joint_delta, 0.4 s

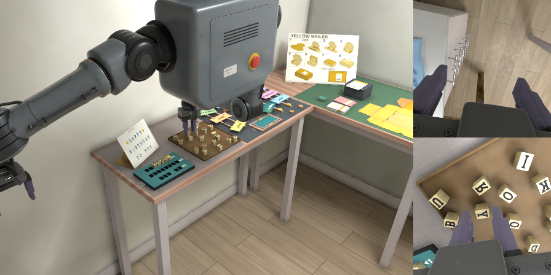R joints 2 1 8 84 -16 -86 24, 437 -290 55, 0 0 -100, -28 -96 0, 29. L joints 1 75 -21 96 -72 -17 96, 337 526 185, 0 0 -100, 0 -100 0, 94. Torso joints 746. Base. Camera -710 743 977, 60 -60 -53, -71 -71 0

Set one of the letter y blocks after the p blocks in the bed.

R500503495493501507500500 B500500500
